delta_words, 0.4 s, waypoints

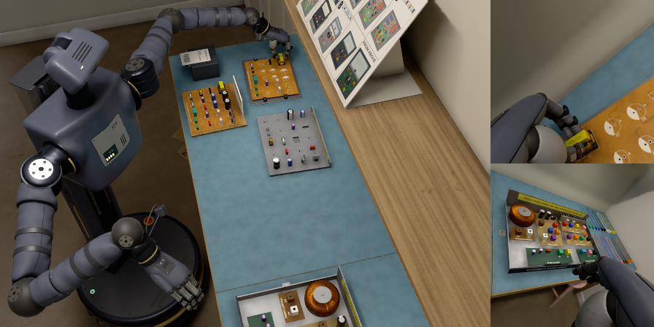R -233 1262 652, 0 100 0, 87 0 -50, 96, tips 15 -12 123, 21 106 124, 4 106 125, -13 107 122, -28 104 102. L 65 1437 1753, 5 100 -1, -99 5 -14, 11, tips 15 -34 124, 23 -60 126, 7 -61 126, -10 -43 56, -22 -42 51. Base. Camera 1486, -4 77 64, 100 6 0

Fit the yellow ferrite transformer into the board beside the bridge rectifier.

R right 1 away 1 L down 3 tipaway 0 open 8t500503500i500495500m500495500r500500501l500500500 B500500500
